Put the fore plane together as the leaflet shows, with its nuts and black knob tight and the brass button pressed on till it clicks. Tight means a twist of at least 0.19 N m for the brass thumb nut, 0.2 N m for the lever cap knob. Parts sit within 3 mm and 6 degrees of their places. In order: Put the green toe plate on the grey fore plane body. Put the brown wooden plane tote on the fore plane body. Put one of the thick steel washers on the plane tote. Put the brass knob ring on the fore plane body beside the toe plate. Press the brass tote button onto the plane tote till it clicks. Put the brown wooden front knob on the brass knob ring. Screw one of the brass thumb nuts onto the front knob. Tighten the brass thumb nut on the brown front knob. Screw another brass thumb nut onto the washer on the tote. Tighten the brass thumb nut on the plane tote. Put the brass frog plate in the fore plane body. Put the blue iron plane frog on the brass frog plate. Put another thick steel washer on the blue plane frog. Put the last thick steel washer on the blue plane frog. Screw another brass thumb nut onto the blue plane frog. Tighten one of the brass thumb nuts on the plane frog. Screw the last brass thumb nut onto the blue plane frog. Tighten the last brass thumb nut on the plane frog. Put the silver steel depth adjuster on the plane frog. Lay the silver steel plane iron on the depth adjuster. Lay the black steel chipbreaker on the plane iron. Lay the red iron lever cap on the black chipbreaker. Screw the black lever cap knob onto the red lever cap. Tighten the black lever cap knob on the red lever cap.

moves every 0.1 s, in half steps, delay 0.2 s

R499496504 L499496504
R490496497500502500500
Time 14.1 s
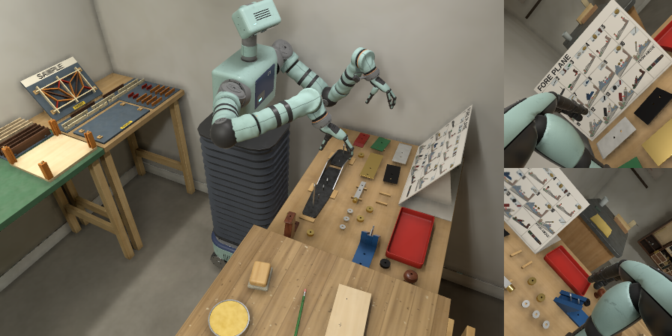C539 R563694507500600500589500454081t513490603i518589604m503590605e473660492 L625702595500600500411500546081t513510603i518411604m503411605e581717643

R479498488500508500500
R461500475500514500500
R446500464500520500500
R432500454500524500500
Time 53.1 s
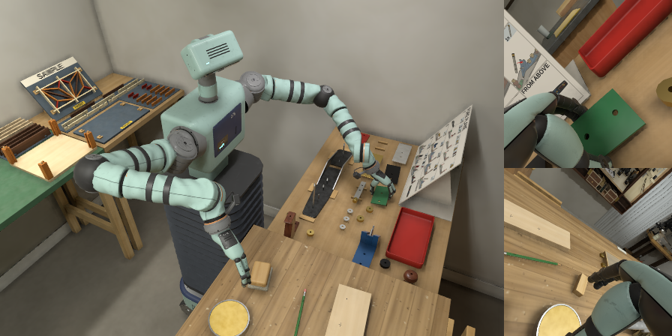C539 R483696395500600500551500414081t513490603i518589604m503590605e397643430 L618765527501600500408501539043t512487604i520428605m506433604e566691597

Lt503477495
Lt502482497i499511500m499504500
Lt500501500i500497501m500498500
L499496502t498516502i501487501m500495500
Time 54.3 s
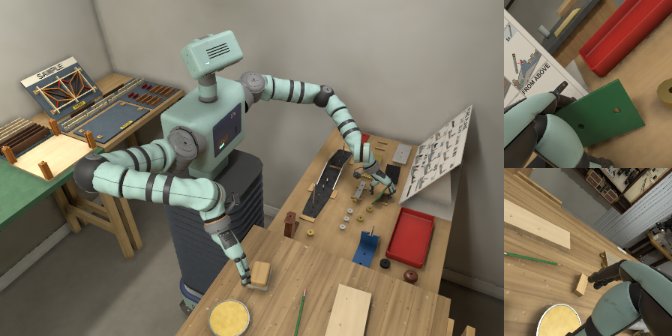C539 R482696395500600500551500414081t513490603i518589604m503590605e397643430 L618765527501600500408501538063t512497604i520420605m507423605e566691597

Lm498496500
Lm499499500
Lm499502500
Lm500504500
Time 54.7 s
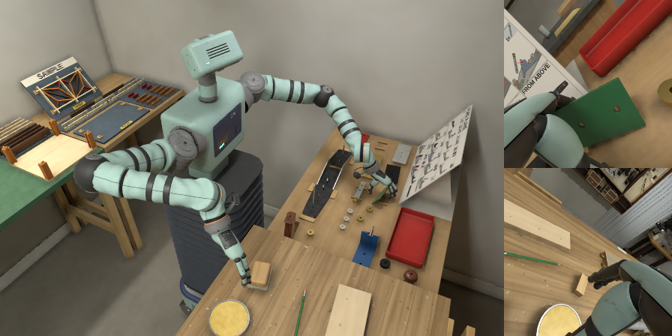C539 R483696395500600500551500414081t513490603i518589604m503590605e397643430 L618765527501600500408501538069t512500604i520421605m504416605e566691597

Lm500504500
Lm501504500
Lm501505500
L497496503m501505501
L497492503m500506501
L497490503
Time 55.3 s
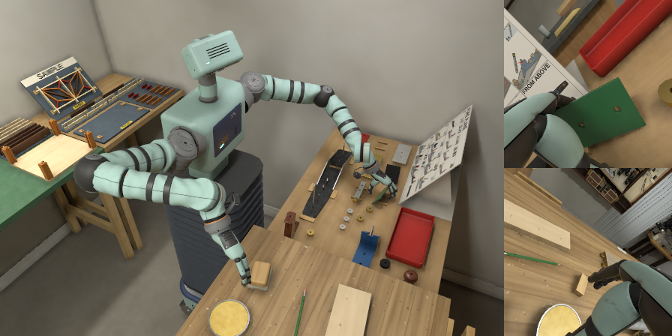C539 R483696395500600500551500414081t513490603i518589604m503590605e397643430 L618765527501600500408501538068t512500604i520421605m505418605e566691597

L499490504m499506500
L499488504m499506500
L499486504
L499484502
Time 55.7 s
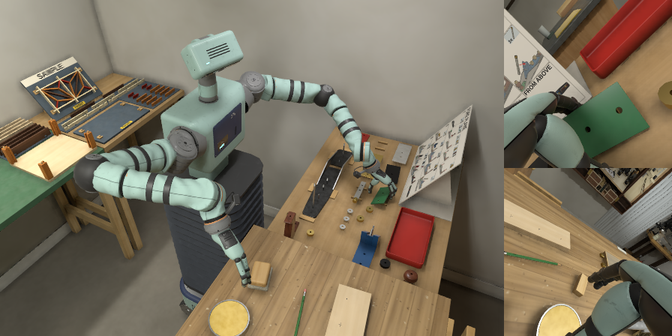C539 R482696395500600500551500414081t513490603i518589604m503590605e397643430 L618763527501600500408501538066t512500604i520421605m505421605e566690598

L499482502t501501500m500499500
L500482500m500497500
L501482498i500499500m500496500
L501482498t500502500i500498500m500495500
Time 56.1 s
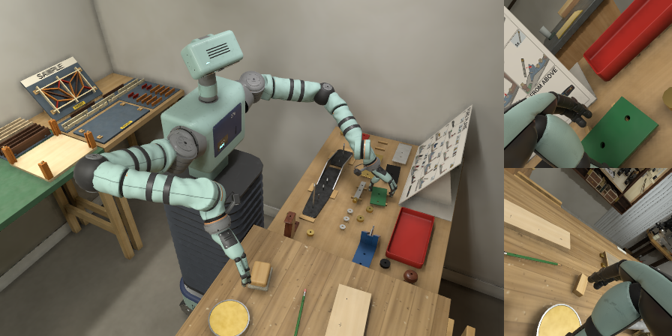C539 R483696395500600500551500414081t513490603i518589604m503590605e397643430 L618760527501600500408501538065t512500604i520421605m505424605e566688599

L501482498m500497500
L501486498t500504500i500496500m500495500
L501492498t500502500i500498500m500498499
L501500498t500504500i500496500m500496500
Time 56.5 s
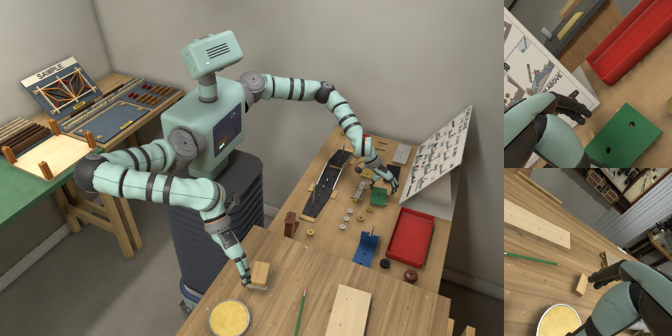C539 R483696395500600500551500414081t513490603i518589604m503590605e397643430 L619757526501600500408501538070t513502604i520419605m505419606e567686598

L501506498t500503500
L503510497
L503512497
L505512497
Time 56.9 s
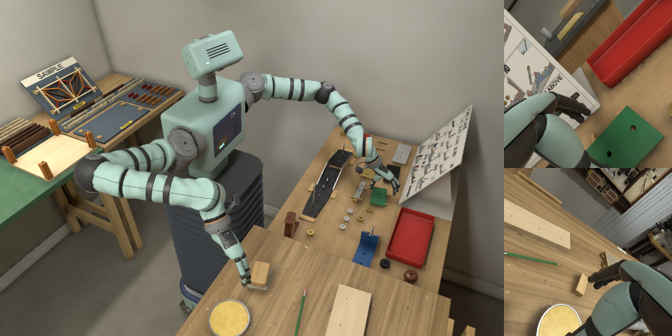C539 R483696395500600500551500414081t513490603i518589604m503590605e397643430 L619758525501600500408501538079t513507604i520415605m505415605e567688597

L505510497
L503508497
L505506497
L503502497
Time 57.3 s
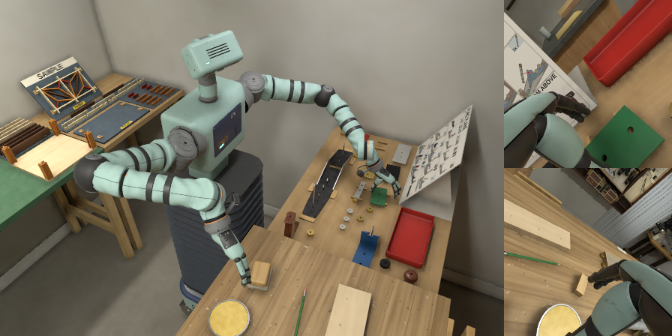C539 R483696395500600500551500414081t513490603i518589604m503590605e397643430 L621762524501600500408501538080t513507604i520415605m505415606e566690594

L503498497
L502492499
L500488500
L499482502
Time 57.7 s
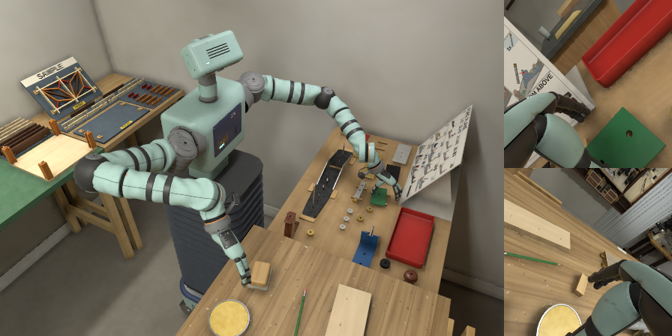C539 R483696395500600500551500414081t513490603i518589604m503590605e397643430 L622762523501600500408501538080t513507604i520415605m505415606e566690593

L499480502
hold
hold
hold
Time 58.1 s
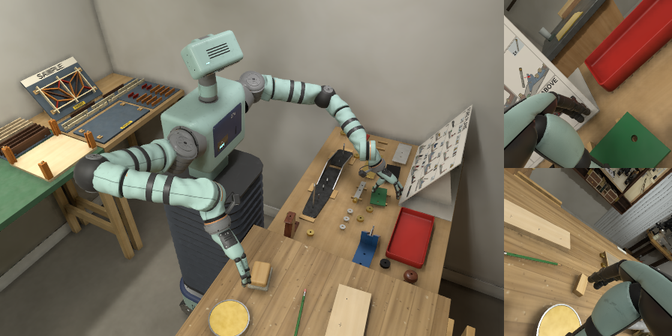C539 R482696395500600500551500414081t513490603i518589604m503590605e397643430 L622759523501600500408501538080t513507604i520415605m505415606e567689594

L492498506500498500500t500497501i500502501
L487500511500496500500t500492502i499504501m500503500
L486500513498496499500t500498501i500502501m501500500
L486500513498496499500t500495501i500503500m500502500e502494509
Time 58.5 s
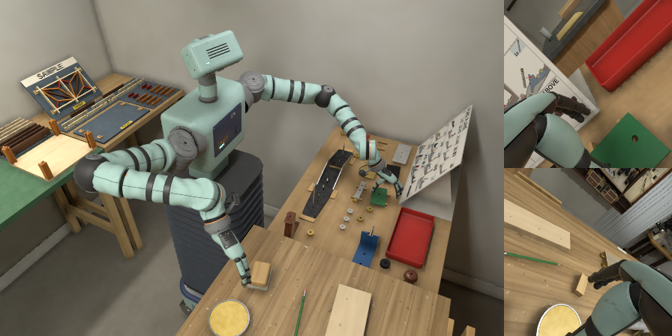C539 R483696395500600500551500414081t513490603i518589604m503590605e397643430 L621759523501600500407501537078t513506605i520415605m505415606e567689595

L486502513500496500500t500493501i500504500m500503500
L487502511500496500500t500502499i500499499m500501500
L492506508t500503499i500498500
L496510505t500499500i500501500m500503500
